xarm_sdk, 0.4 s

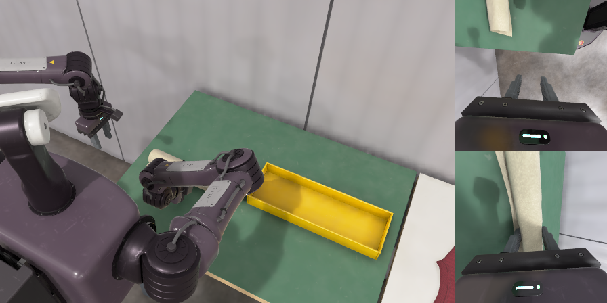R 508 27 35, 84 -1 -55, 55 0 84, 43. L 416 286 162, 1 0 -100, -100 0 -1, 40. Base. Camera -167 -465 1162, 56 30 -77, 48 -88 0
right.set_servo_cartesian([508.1, 27.0, 35.4, 123.3, 0.3, 89.8])
right.set_gripper_position(328)
left.set_servo_cartesian([415.8, 286.2, 161.8, -179.7, -0.3, -90.1])
left.set_gripper_position(308)
base.move(0.0, 0.0, 0.0)

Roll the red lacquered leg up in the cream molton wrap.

right.set_servo_cartesian([503.7, 26.4, 34.0, 123.5, 0.3, 90.0])
right.set_gripper_position(444)
left.set_servo_cartesian([416.1, 286.4, 161.5, -179.7, -0.3, -90.1])
